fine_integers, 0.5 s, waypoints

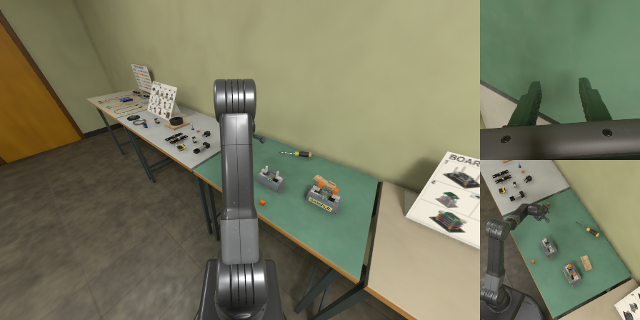R 724 -37 88, 46 -5 -88, -83 34 -45, 44. Base. Camera -81 1 618, 79 1 -61, 1 -100 0
72425,-3746,8764,-15643,22507,-4477,4366,0,0,0

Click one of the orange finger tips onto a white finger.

78250,-1260,6735,-25386,12308,-7823,4365,-15,-5,0
